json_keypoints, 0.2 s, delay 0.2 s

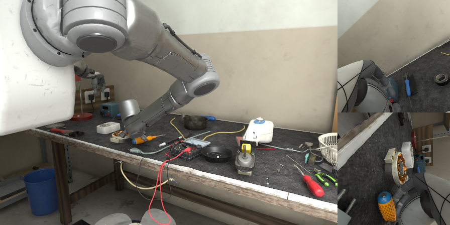R 640 120 22, 64 -20 -74, 29 96 -1, 21, tips 15 31 134, 25 71 135, 7 65 135, -11 63 131. L 698 439 201, 30 7 -95, -93 -20 -31, 5, tips 17 -35 122, 18 -67 124, 7 -47 80, -11 -44 71. Camera -220 -582 389, 82 53 -22, 54 -84 -1
{"right": {"points": [562.5, 144.1, 110.9, 633.7, 100.5, 22.2, 645.5, 139.9, 21.8], "thumb": [15.4, 30.9, 133.6], "index": [24.7, 71.5, 135.0], "middle": [6.5, 65.0, 135.2], "ring": [-11.1, 63.0, 131.5]}, "left": {"points": [662.2, 431.5, 315.6, 686.4, 436.8, 197.5, 710.1, 441.8, 205.3], "thumb": [17.2, -35.2, 121.9], "index": [18.2, -67.1, 123.9], "middle": [7.1, -46.6, 79.8], "ring": [-10.6, -43.5, 71.3]}}

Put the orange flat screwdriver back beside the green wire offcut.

{"right": {"points": [562.5, 144.2, 111.0, 635.8, 108.0, 22.2, 643.1, 132.6, 22.0], "thumb": [16.4, 43.4, 130.7], "index": [23.8, 62.9, 133.1], "middle": [6.6, 60.0, 133.5], "ring": [-11.1, 62.1, 131.5]}, "left": {"points": [662.1, 431.5, 315.6, 686.3, 436.9, 197.5, 710.0, 441.9, 205.3], "thumb": [17.2, -35.5, 122.0], "index": [18.0, -66.7, 123.8], "middle": [7.0, -46.4, 79.3], "ring": [-10.6, -43.1, 71.5]}}
